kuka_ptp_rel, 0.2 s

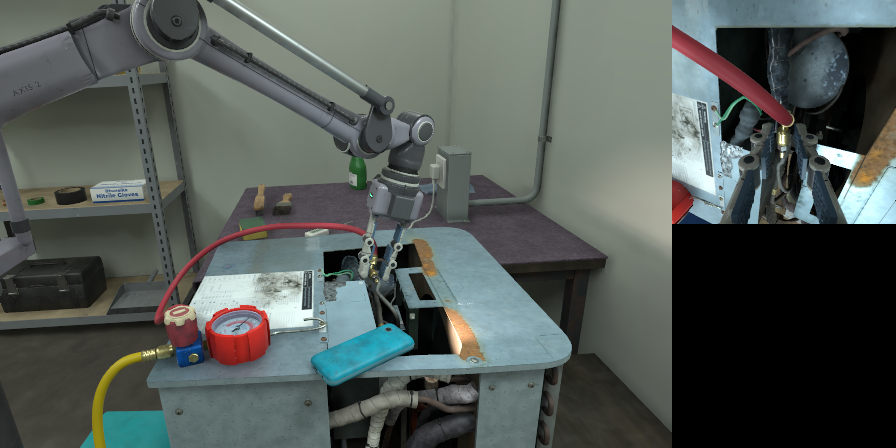R joints -29 71 121 6 105 112, 499 298 7, -28 -4 -96, 95 12 -28, 24. Camera 418 -401 332, 2 94 -33, 100 -4 -5

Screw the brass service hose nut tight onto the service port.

PTP_REL {A1 0.41, A2 2.95, A3 -2.54, A4 1.12, A5 2.70, A6 0.04}
GRIP(10.7)
